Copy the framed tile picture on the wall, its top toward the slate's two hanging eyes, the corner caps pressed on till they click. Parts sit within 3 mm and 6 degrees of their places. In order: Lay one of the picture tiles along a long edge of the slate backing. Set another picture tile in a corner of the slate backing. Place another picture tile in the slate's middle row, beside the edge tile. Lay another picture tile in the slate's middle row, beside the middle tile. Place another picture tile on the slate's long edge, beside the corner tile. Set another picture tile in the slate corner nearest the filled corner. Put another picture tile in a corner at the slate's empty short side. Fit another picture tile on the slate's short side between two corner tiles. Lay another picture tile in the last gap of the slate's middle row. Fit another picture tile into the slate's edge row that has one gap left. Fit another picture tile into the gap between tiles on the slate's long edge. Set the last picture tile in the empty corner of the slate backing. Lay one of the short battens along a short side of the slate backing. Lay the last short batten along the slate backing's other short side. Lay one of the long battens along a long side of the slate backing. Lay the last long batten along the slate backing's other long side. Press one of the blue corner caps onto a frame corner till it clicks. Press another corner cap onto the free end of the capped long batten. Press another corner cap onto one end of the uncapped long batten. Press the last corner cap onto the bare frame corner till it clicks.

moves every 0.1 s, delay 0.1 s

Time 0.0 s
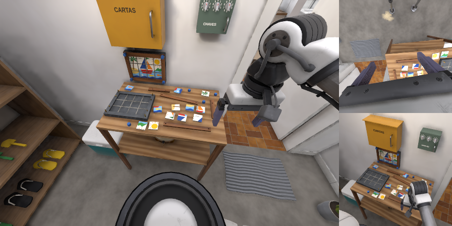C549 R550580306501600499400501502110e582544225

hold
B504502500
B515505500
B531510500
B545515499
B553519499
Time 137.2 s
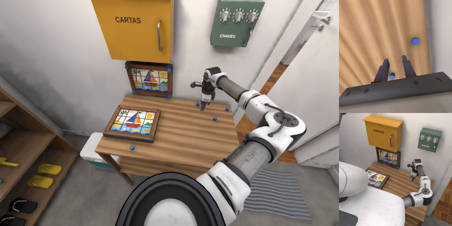C549 R552647385500600500523500597034e576576298

R568500509501502499500
R562502509
R554505508500501499500
R542507507500501500500
R529507506
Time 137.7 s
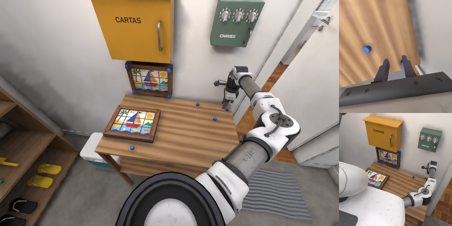C549 R585648389500600500526500597034e574579301

R516506504
R507503502
R503502501
hold
hold
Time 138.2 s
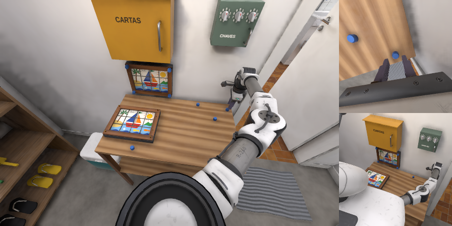C549 R596651391499600500527500596034e571581305

hold
R500507500500500499500
R499514500500501498500
R499519500
R500517500
R500513500
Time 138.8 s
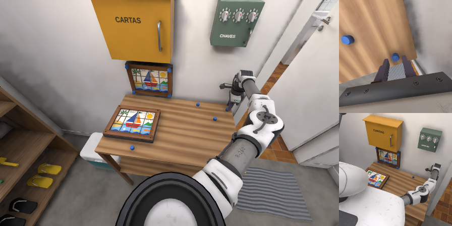C549 R596655391501600500527500596034e571583305

R500509500
hold
hold
hold
R500500500500500500466
hold
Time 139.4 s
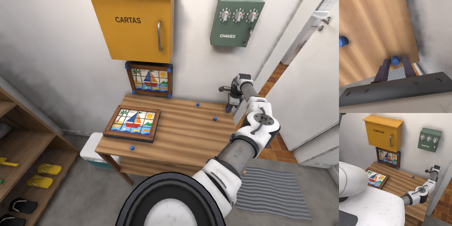C549 R596659391501600500527500596034e570585306

hold
hold
hold
hold
R500499500
R499496500
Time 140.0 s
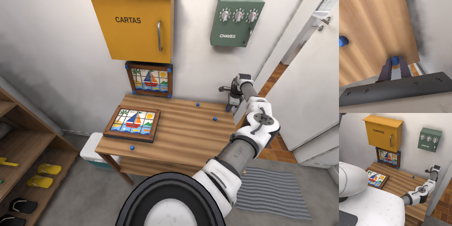C549 R596659391501600500527500596021e570585306

R496492499
R487486494
R474481488
R456477480
R441475474
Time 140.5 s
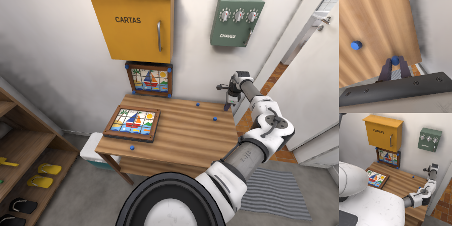C549 R589653388502600500527499596021e574581301

R433475472e516482473
R430476473e509485484
R430481477e503487494
R430486481499499501500e498489503
R431492486e494495511
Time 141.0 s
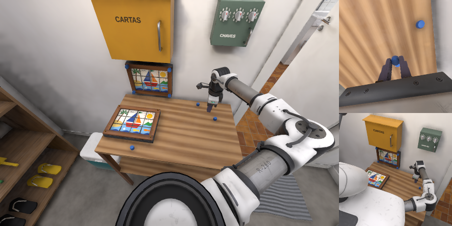C549 R555642375502600501527499596021e581572289

R431497491499500501500
R432500497
R433500501
R435500506
R436500510
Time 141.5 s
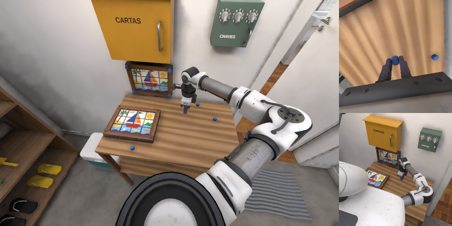C549 R521640373502600500527499596021e576571299

R437500514
R439500517
R446500516
R456500514
R469500511
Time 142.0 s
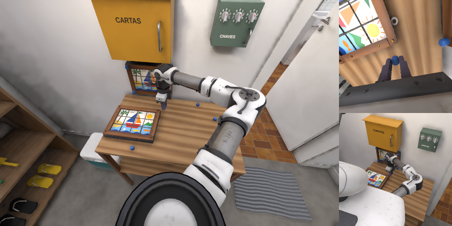C549 R493641379502600500527499596021e558571318

R479500508
R489500504
R495499502
hold
R500500500
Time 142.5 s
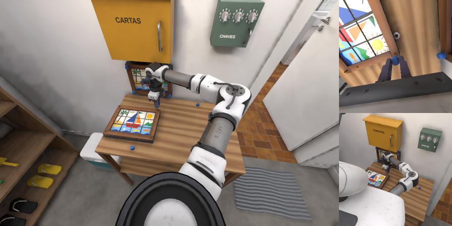C549 R483641383502600500527499596021e551572323

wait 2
R500503500
R500506499
R499510499
R500513500
R500512500
